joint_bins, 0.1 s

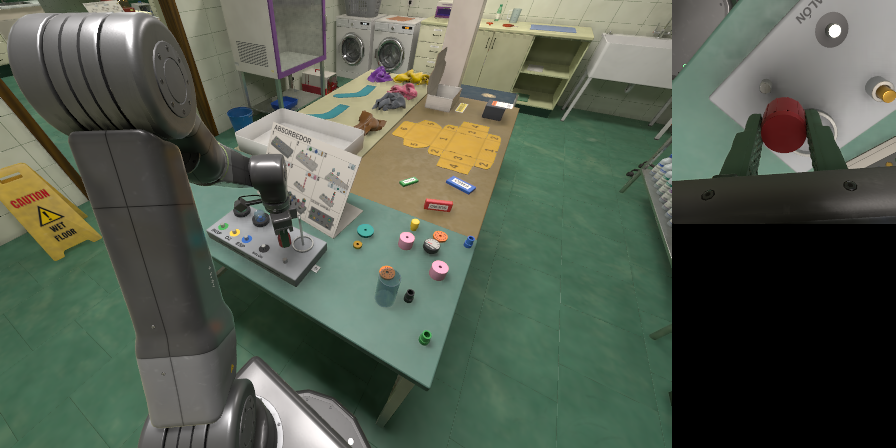R joints 48 35 94 0 51 -105, 314 -379 124, -1 0 -100, 85 -53 -1, 35. Torso joints 472. Base. Head -52 45. Camera -119 -66 696, 43 -56 -71, -79 -62 0

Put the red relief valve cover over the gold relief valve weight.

126 134 118 129 133 99 58 128 128 128 128 128 128
